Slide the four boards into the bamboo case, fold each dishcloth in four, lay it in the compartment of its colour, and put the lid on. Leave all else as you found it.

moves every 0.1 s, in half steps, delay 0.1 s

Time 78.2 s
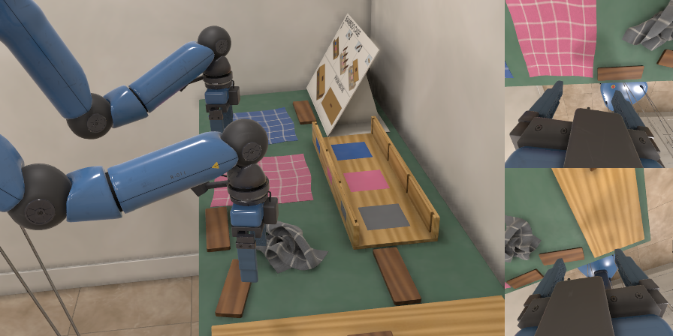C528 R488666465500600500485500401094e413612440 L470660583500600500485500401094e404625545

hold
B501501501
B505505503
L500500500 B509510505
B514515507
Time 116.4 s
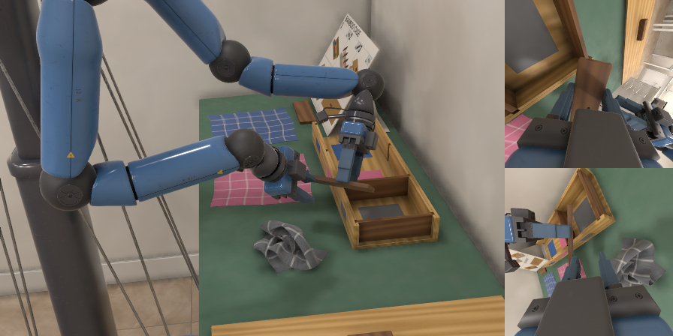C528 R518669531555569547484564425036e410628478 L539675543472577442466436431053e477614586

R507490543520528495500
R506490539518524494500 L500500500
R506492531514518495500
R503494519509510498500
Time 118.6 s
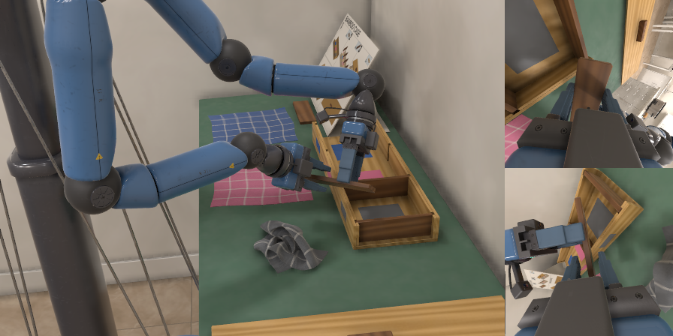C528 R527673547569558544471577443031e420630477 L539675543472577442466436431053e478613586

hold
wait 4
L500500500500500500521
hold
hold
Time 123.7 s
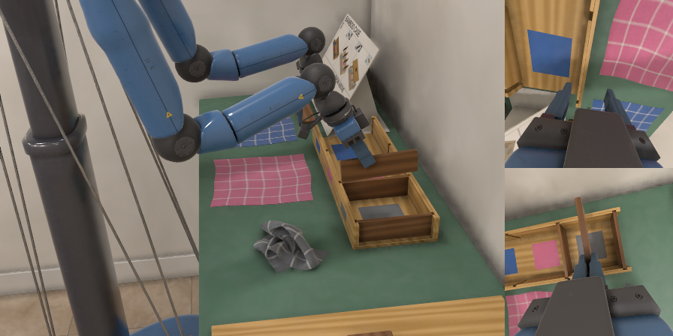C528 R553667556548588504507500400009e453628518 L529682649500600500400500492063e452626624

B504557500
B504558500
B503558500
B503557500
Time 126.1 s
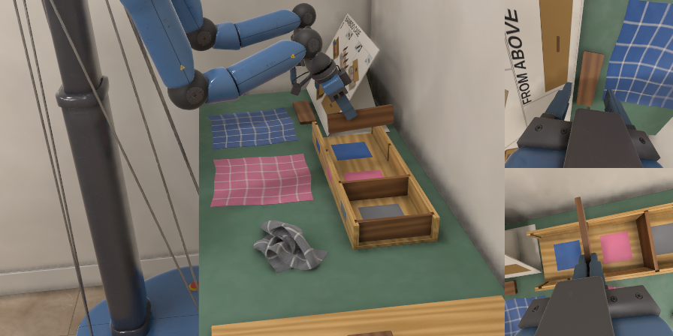C528 R553668619548588504508500400009e452628584 L528682712500600500400500492063e452626690

hold
hold
R498512499501500498500 L498528499
R498526499 L496558499
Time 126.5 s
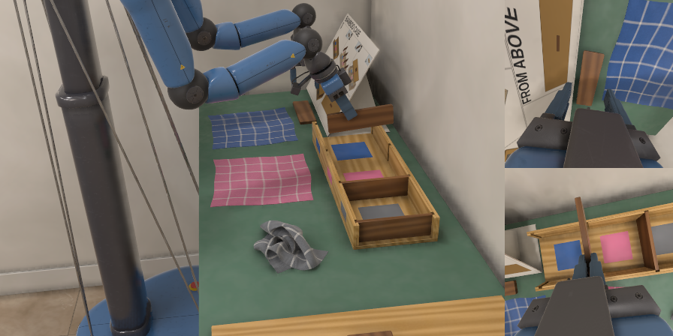C528 R553668619548587504508500400009e452628584 L529683712500600500400500492063e452626690

R498532499501500498500 L494570498
R498532499501500496500 L494572500
R496528499 L496560501
R498520499499500498500 L498542499
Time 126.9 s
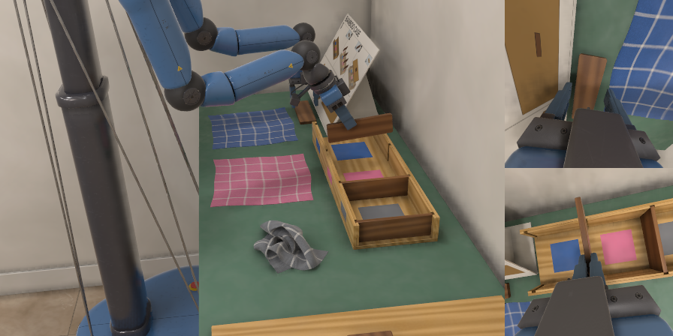C528 R552675619550587504508500400009e450629583 L527699712499600500400499492063e452626690

R498518499 L500532500501500498500
R498518499 L500526500
R498518499 L500514500
R498514501
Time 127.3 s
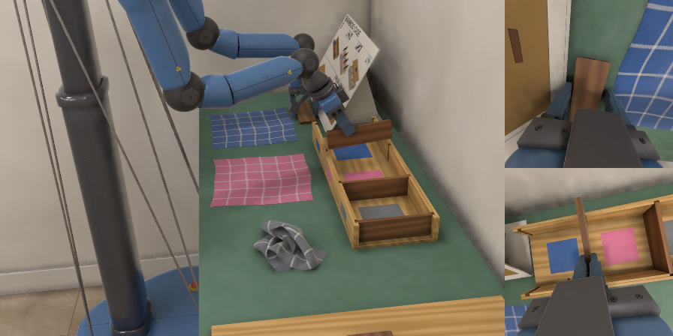C528 R552680619551586504508500400009e450629583 L527706712500600500400500492063e453626691

R494510500501500502500
R492508500501500504500
R494512500500500508500
R502514501499500510500
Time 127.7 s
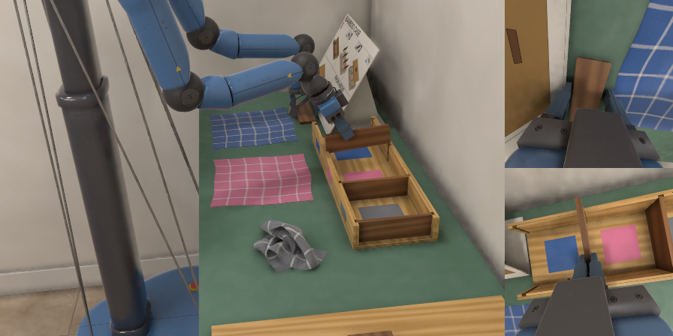C528 R551682619549587504508500400009e449629583 L527706712500600500400500492063e453626691

R504528501500500508500
R504542501
R502544501
R500538500
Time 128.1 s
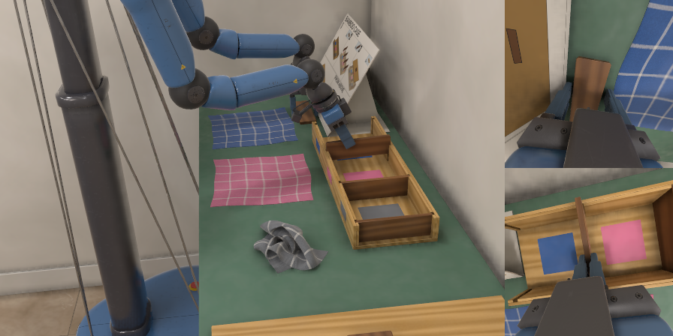C528 R552690619544590504508500400009e453628584 L527706712500600500400500492063e453626691

R500524500
R500512500
hold
hold
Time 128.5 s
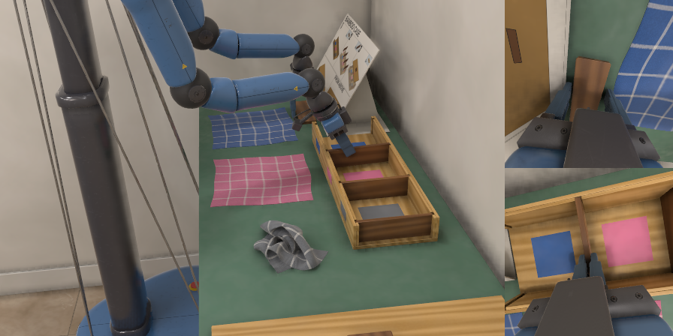C528 R552694619544590504508500400009e454628584 L527706712500600500400500492063e453626691

L500500500500500500460
L500500500500500500460
L500500500500500500460
hold
L500500500500500500460
L500500500500500500490
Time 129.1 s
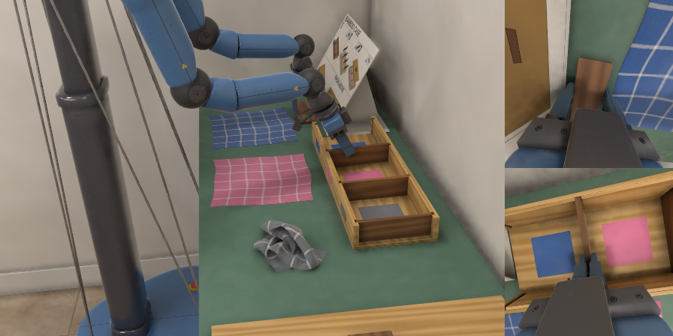C528 R552694619544590504508500400009e454628584 L527706712500600500400500492054e453626691

L500500500500500500490
L500500500500500500490
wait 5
R500502500500500500517
hold
hold
hold
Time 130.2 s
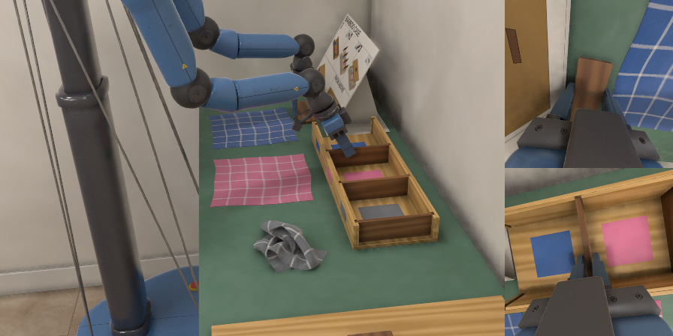C528 R552695619544590504508500400024e454628585 L527706712500600500400500492053e453626691

hold
hold
R498482499 L500482500
R494454500 L500452500
R475442500507504498510 L498426493499498502500
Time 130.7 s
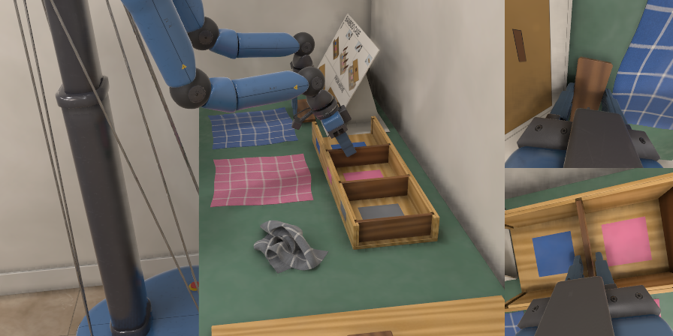C528 R551692619544590504508500400026e453628584 L527703712500600500400500492053e453626690

R449450497519510497500 L495410478497494503500
R433462495528516495500 L490422452494486509500
R429472494530518496500 L485454422490478514500
R431478494532518496500 L486478405489472518500
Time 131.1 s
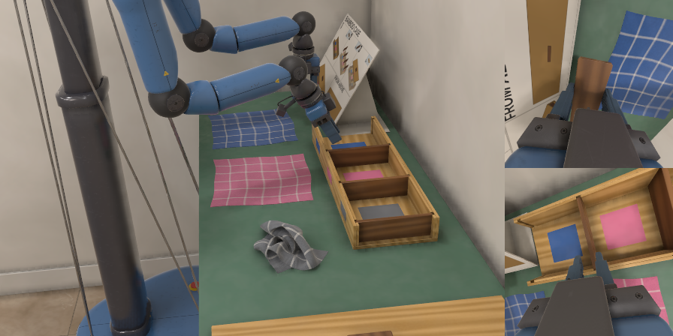C528 R540682618548587513499515401030e441630579 L526686704496600497401496484053e450627689

R433480495533518494500 L487488399487470519500
R431480496533518494500 L487490399487470519500
R431480496530516496500 L485488399487470519500
R431478496530516496500 L483488398487470519500
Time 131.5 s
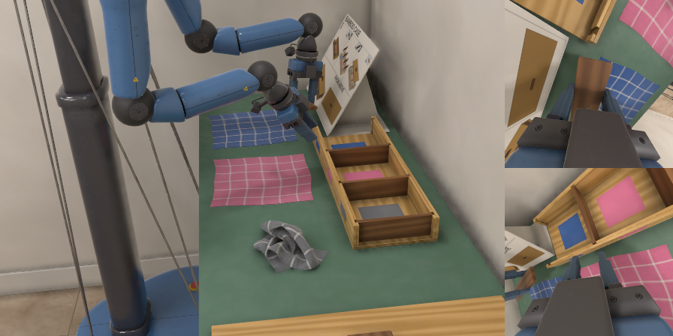C528 R525677617554580527487539409036e422631570 L523684682484598485409480464053e452627685

R431476496533518494500 L483488398487470519500
R431476494533518494500 L486488397487468519500
R431478494530516496500 L488488397487468519500
R433478495530516496500 L488488397485470519500
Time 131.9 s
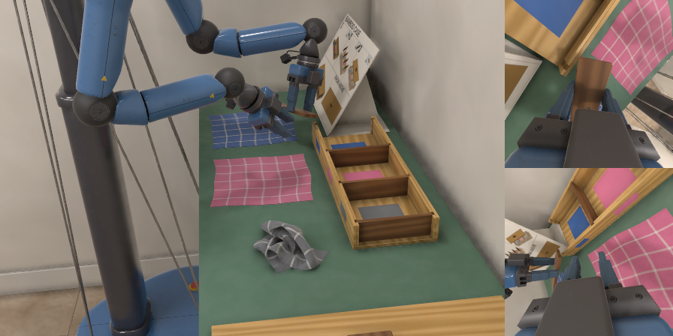C528 R509672616561570537478560423036e403626562 L519681660475593472424463447053e454626681

R437480494528516495500 L488488397485470517500
R450484495524512496500 L489486400487470517500
R463486499518508496500 L489486400487470519500
R480492499511504499500 L489486400487470519500
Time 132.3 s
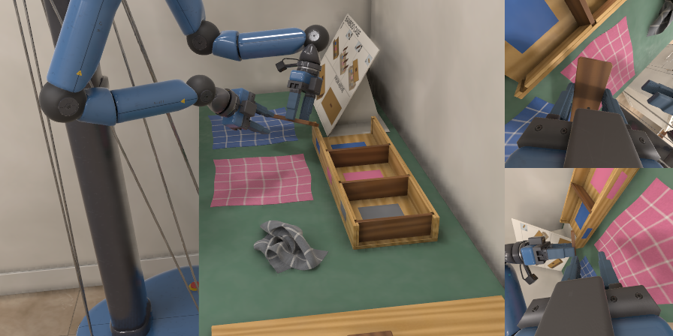C528 R497667615567560543472575439036e390618551 L517678637471586457443449436053e455626677

R494498500504502499500 L490488404487470517500
L494490422488474513500
L496494445491482510500
L496496468494490507500
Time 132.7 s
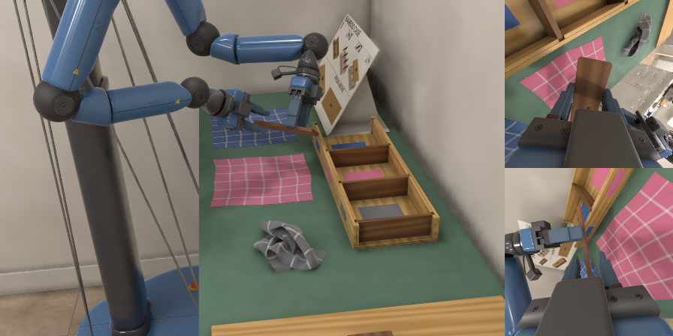C528 R495667615569558544472577442036e388616548 L515676619472578444463437431053e455625673

L499498487
hold
hold
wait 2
R511510507
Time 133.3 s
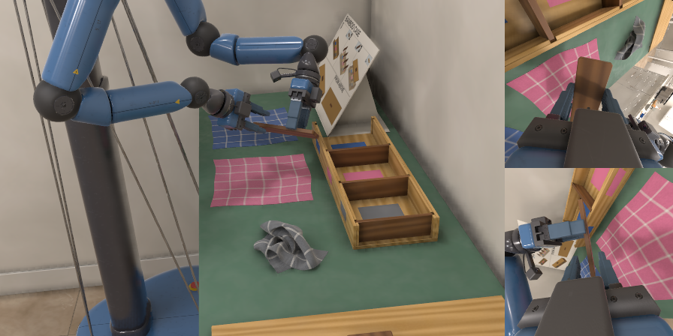C528 R495667615569558544472577442036e388616548 L514675616472576442466435431053e455625673

R523520514500502500500
R528522518
R526522517
R521516514
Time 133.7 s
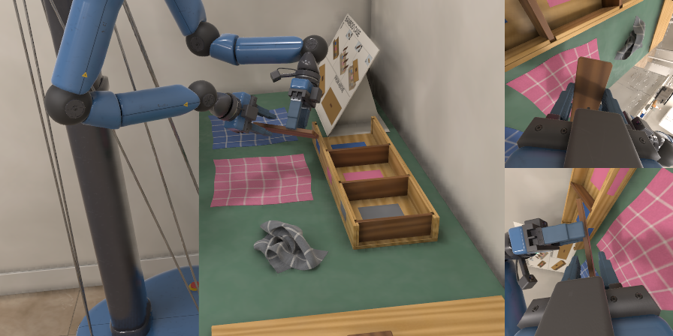C528 R500671618569558543472577443036e393619550 L514675616472576442466436431053e455625673

R514510510
R505506505
hold
hold
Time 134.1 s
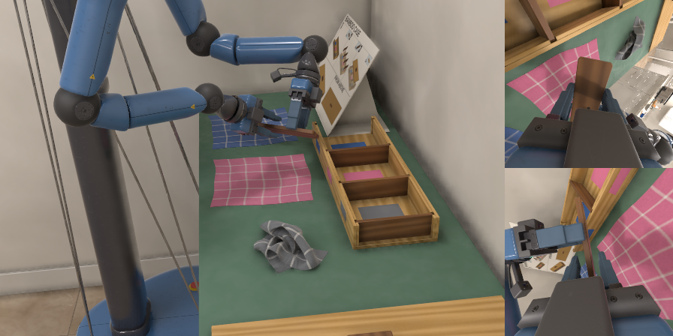C528 R502673620569558543472577443036e396621552 L514675616472576442466436431053e455625673

R500500500500500500464
hold
hold
hold
hold
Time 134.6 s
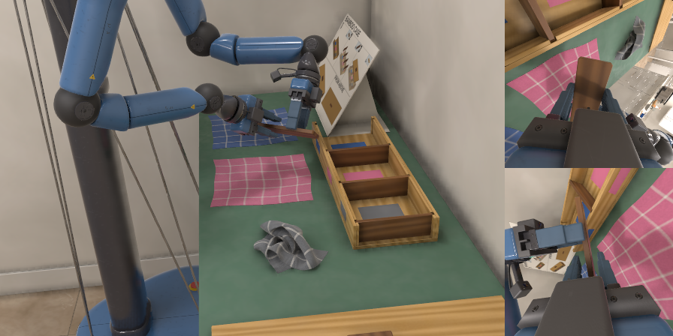C528 R502673619569558543471577443025e396621552 L515675616472576442466436431053e455625673

hold
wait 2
L500500500500500500521
hold
hold
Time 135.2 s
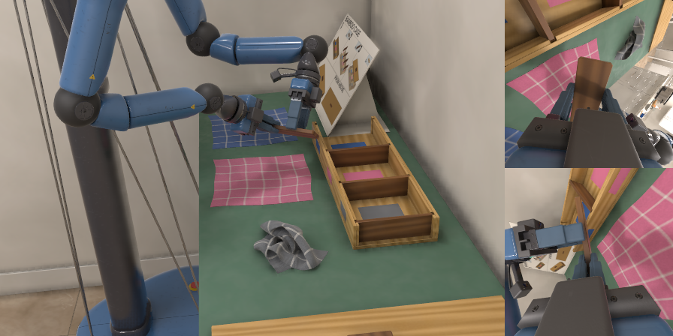C528 R502673619569558543471577443009e396621552 L514675616472576442466436431053e455625673

hold
hold
hold
L503488511500500500460
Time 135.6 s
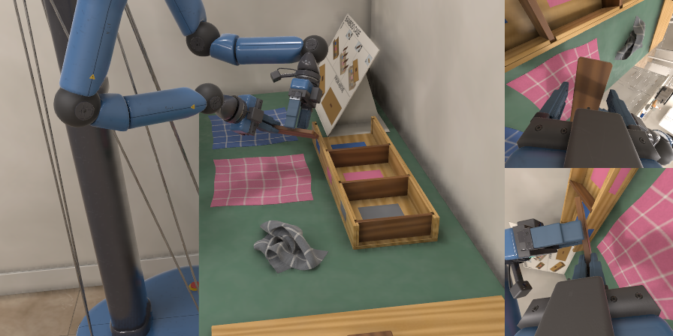C528 R502673619569558543471577443009e396621552 L515675616472576442466436431074e455625673

L510468532502500499460
R508500508494498498500 L505468559507502496460
R526502526485494500500 L490492586513506491500
R541504540476488504500 L479512604518508488500
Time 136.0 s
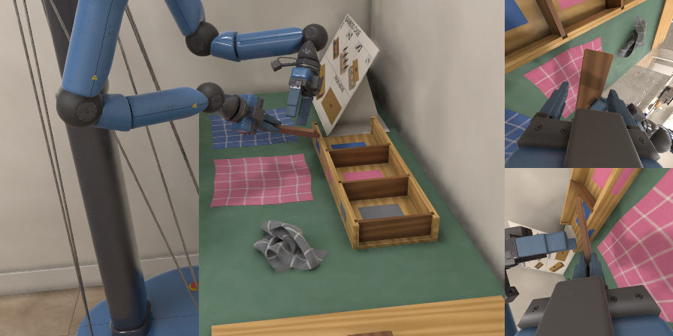C528 R504674621568559542473575440009e397622552 L515670625473579446464439429068e454626675

R553506551470484504500 L475518609522510487471
R558506557468482504500 L475518609522510487500
R559506557468482504500 L475518609522510487500
R560504555468482504500 L475520609522510487500
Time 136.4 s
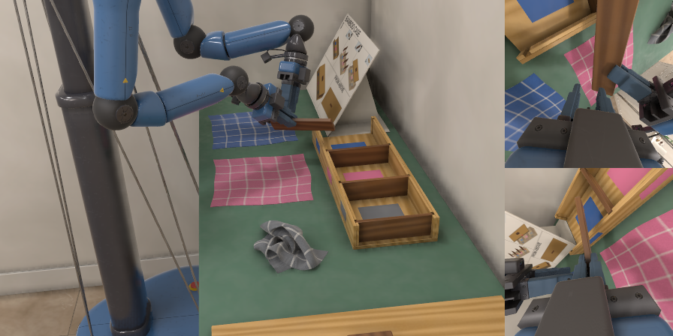C528 R516675632562570536479558421009e414628561 L510674649479589460453455424031e445629680

R558504555468482504500 L475518609522508487500
R556504554468484504500 L476518607522508485500
R558504555468484504500 L473518609522510485500
R560502555468482504500 L475518609522510487500
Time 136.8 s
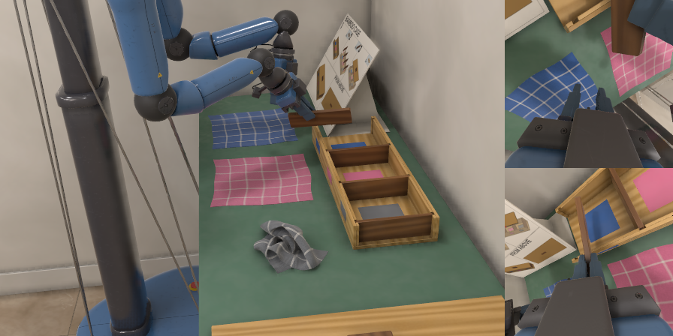C528 R529676645555580524489536407009e434631576 L505678673486596476445473421031e435630682

R560502555466482503500 L477518610522510487500
R557504552468484504500 L476516605522510487500
R555502550470484504500 L477516602522508487500
R545500541477486502500 L482512584518506488500
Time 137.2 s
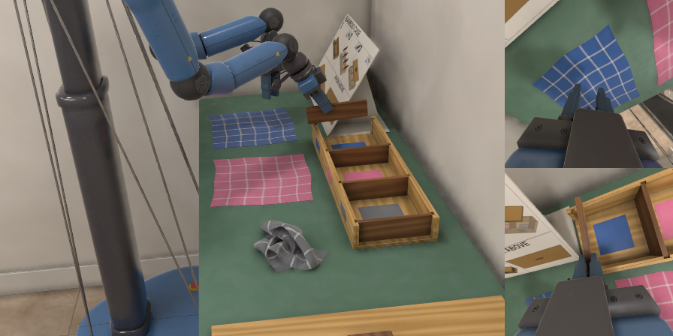C528 R543678657550586510501511401009e452626594 L499681697495600492437490423031e426631683

R530498529483490502500 L487508559512506493500
R515500514489494501500 L493504533509504496500
R507498506
hold
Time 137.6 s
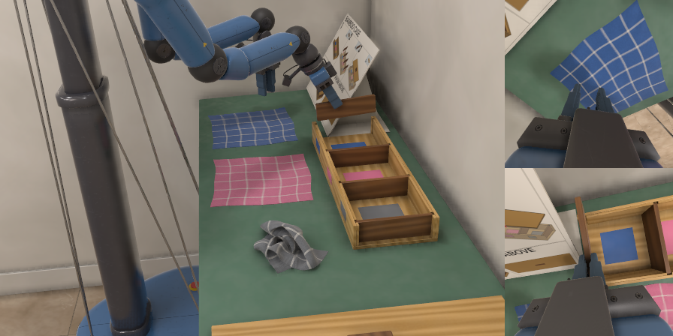C528 R549678662548587503508499400009e463620605 L497683709500600500435500424031e422631682

hold
hold
hold
R499508498
R497516497502500501500
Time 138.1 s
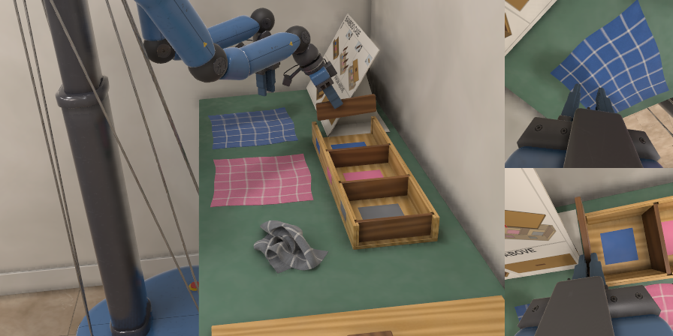C528 R549678662549587503508500400009e463620605 L497683708500600500435500424031e422631681

R497518497
R498516499 L498500499
R494512498
R492506500499500504500
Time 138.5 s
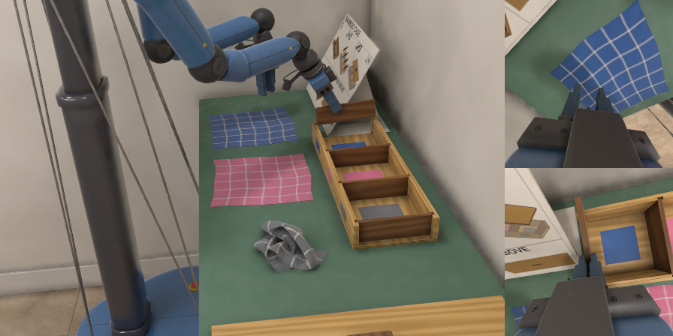C528 R548682662548588504508500400009e463620605 L497683708500600500435500424031e422631681

R496508501500500508500
R502514501499500510500
R502530499500500508500
R502542499
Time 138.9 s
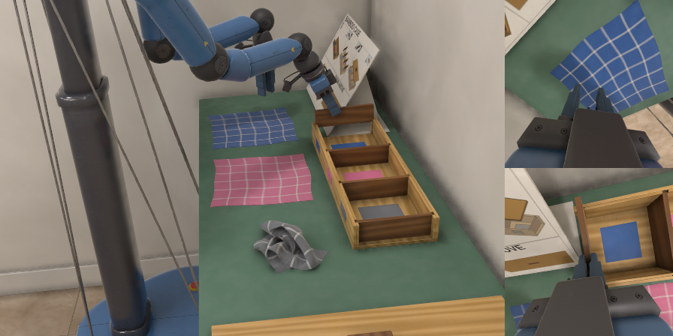C528 R547684662544590504508500400009e464619606 L497683708500600500435500424031e422631681

R504542501
R502538501
R500526500
R498512499
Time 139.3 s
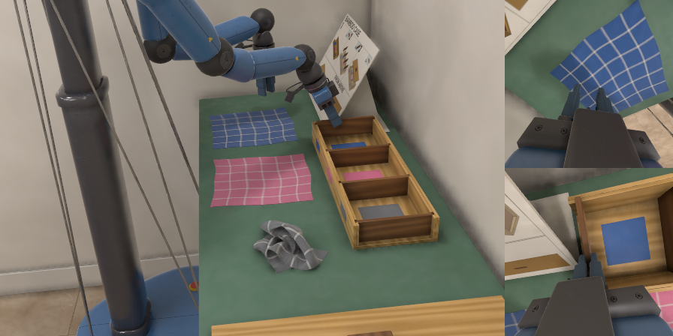C528 R548693662542591504508501400009e467617608 L497683708500600500435500424031e422631681

R498504499
hold
hold
R500502500498500499517
hold
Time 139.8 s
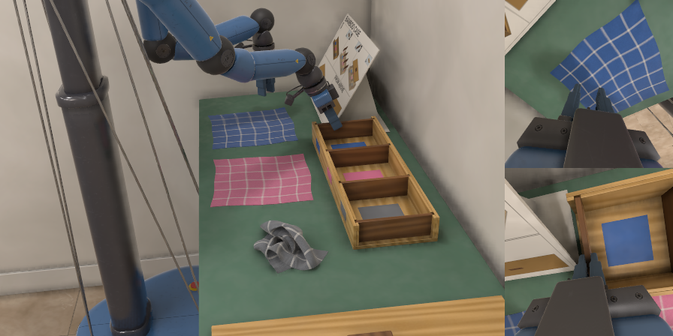C528 R548695662542591504508501400009e468616608 L497683708500600500435500424031e422631681

hold
hold
hold
hold
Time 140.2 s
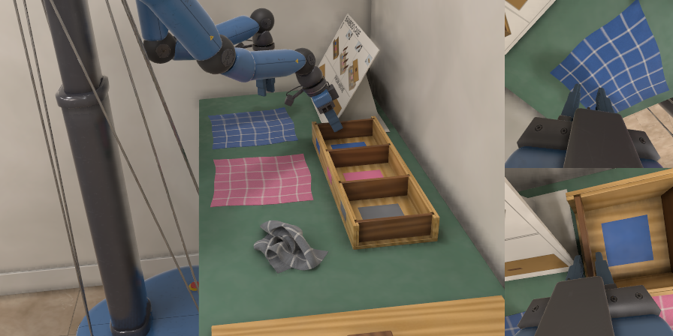C528 R548695662542591503508500400026e468616609 L497683708500600500435500424031e422631681

R496484499 L498490493500498500500
R494458498 L493474480500492500500
R482446483499498502500 L487464455501484498500
R462450455498494508500 L479464430499476498500
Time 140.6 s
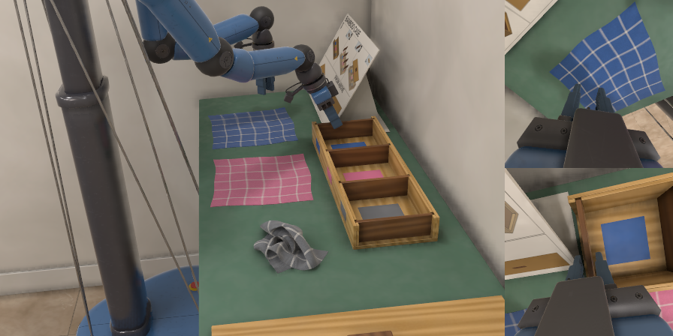C528 R548691662542591503508500400026e466618607 L496681706500600500437500423031e421631681

R447464432497490512500 L474466417498470499500
R442474423497490512500 L473468414498468499500
R438480420496490514500 L476470419498468499500
R439482418496490514500 L478472426498472499500
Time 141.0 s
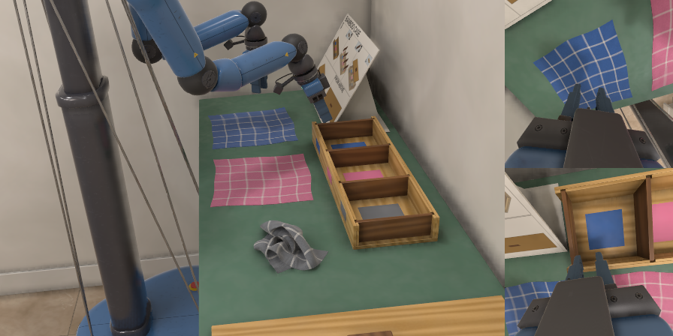C528 R537682649536593504514499401026e455625595 L491673689501600500455501411031e413630681

R440482420496490514500 L483478440498478499500
R440482420496488515500 L488486460498484499500
R439482418494488515500 L493492478500490500500
R439482418495490513500 L498496491
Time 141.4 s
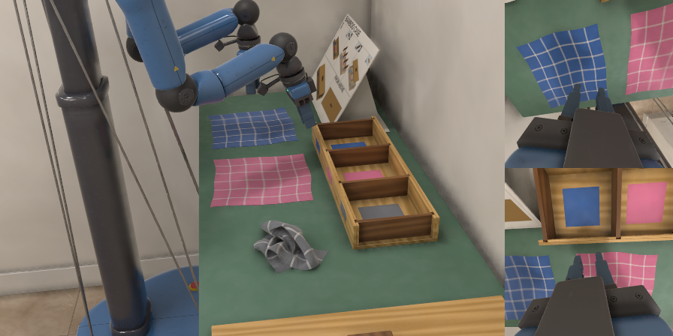C528 R524678631525597505523499403026e444630583 L487668676502600500471501404031e409630683

R439482418496490514500
R440482420496490514500
R438482420494490515500 L500500500
R439482418494490515500
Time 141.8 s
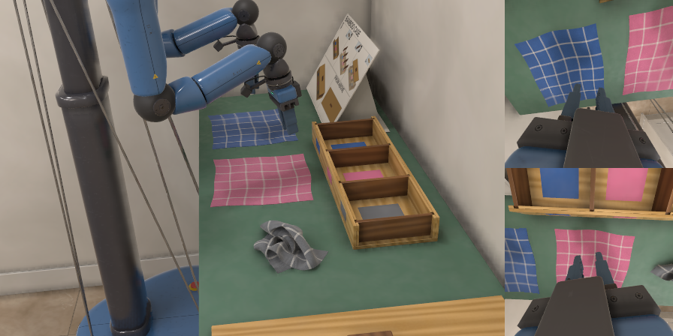C528 R510673614516599504531499405026e432631575 L487668675502600500473501404031e409630684

R442482423496490514500
R445482428495490511500
R454486438495492511500
R468492456497494510500
